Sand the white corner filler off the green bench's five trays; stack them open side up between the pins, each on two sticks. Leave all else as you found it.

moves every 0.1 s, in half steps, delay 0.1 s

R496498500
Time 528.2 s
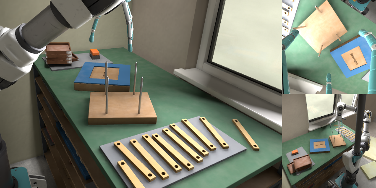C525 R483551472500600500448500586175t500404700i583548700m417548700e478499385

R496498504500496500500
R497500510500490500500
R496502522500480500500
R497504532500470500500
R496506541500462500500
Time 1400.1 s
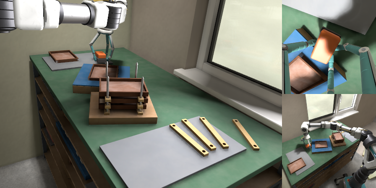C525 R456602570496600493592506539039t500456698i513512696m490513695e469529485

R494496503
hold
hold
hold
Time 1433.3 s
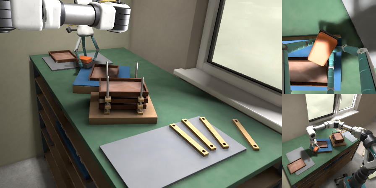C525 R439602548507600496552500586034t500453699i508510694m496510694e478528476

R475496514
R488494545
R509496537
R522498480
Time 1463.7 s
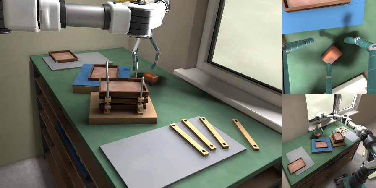C525 R511594534500600500559500581094t500447700i546527700m454526700e497524445

R562510515500526498500t500499500i501500500m498502500
R535504507500516498500
Rm497502500
hold
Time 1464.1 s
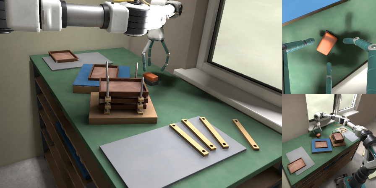C525 R523596537499600500573501569090t500448699i544526700m456526699e494525452

hold
hold
R498510498
R498526498502502498500
R498550498
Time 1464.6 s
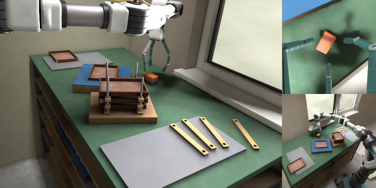C525 R524597537500600500574500568091t500448699i545526700m455526699e494525452

R496564498
R496566496
R498560498500500500500
R498546498
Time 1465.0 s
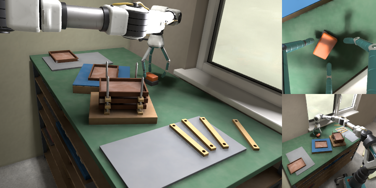C525 R524606538500600500574500567091t500448699i545526700m455526699e494528452

R498534496
R498520496
R498508496
hold
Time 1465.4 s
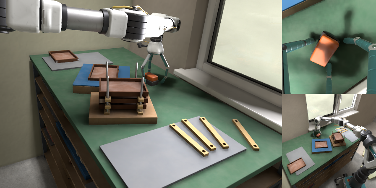C525 R524614538500600500574500567091t500448699i545526700m455526699e493530453

hold
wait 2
Rt500506500i495497500m505497500
Rt500511500i490495500m510494500
Rt500512500i490494500m510494500
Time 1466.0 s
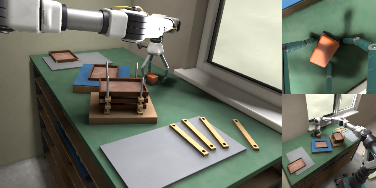C525 R524614538500600500574500567085t500451699i542524700m458525699e493530453

Rt500512500i490494500m510494500
Rt500498500i490494500m510494500
Ri500500499m510494500
Ri503501500m510493500
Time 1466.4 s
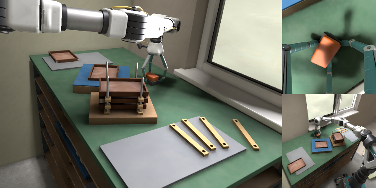C525 R524614538500600500574500567063t500457700i530518700m470518700e493530453

Rt500507499i494496499m504497499
Rt500520497i476486494m517489494
Rt500531493i463478487m529482487
Rt500534491i469478488m532476485
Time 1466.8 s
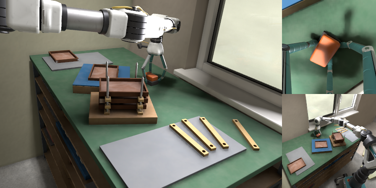C525 R524614538500600500574500567048t500458699i520516697m481516698e493530453

Rt500536490i485479493m520476489
Rt500533492i484480491m516480491
Rm513480492
hold
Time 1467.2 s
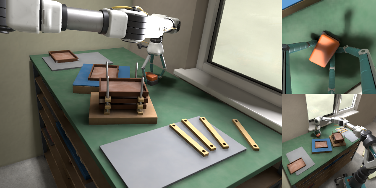C525 R524614538500600500574500567036t500459699i506515694m495515694e493530453

hold
R496476496
R496452496
R494420499500506500500i487479492m513479492
R492402499500514500500
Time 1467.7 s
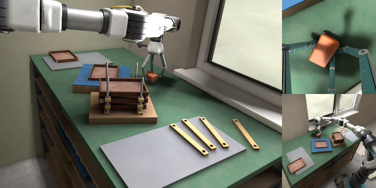C525 R524612538500600500574500567036t500459699i506515694m495515694e494530452

R488414499498526500500
R484440499498538500500
R482464500496546502500
R480476500496548502500m512478492
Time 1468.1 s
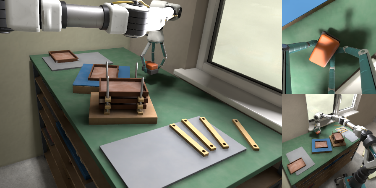C525 R523599538500600500582500558036t500458699i506515694m495515694e494525452

R480480500496550502500e491494515
R480480500498550500500e495490510
R480480500498550500500
R480482500498548502500
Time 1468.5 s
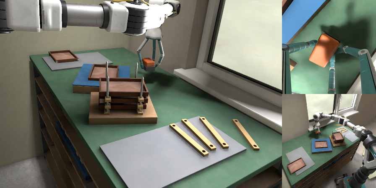C525 R520595538499600498595502532036t500458699i506515694m495515694e493524453

R480484500498548502500i488478492
R478488498498550502500
R476488498498550502500
R476490498498550502500
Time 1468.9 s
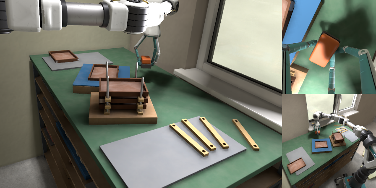C525 R517593538497600497600503505036t500458699i506515694m495515694e493523453

R476494500498550504500m511477492
R476496500498550504500
R476496500500548504500
R476496498500548504500
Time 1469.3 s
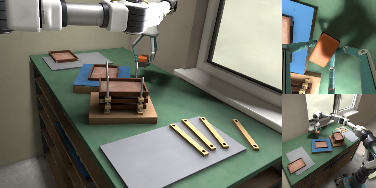C525 R513593539495600497597505476036t500458699i506515694m495515694e494523453

R476496498500550502500
R476496498500550504500
R474496500500550504500i489477492m511476492
R474496500500550504500
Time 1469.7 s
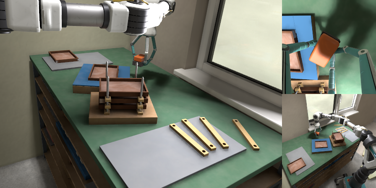C525 R509593539492600499586506450036t500458699i506515694m495515694e494524452

R476496498498550504500
R476496498498550504500
R474494498498548504500
R474498498500546502500
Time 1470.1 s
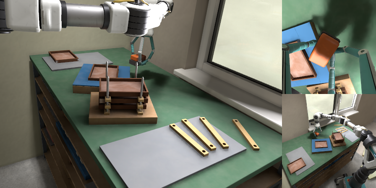C525 R505593540490600501569508428036t500458699i506514694m495514694e495524450

R480520500500538502500
R486544499500528502500
R492556499500518502500
R494548499500508500500i489477492m510476492
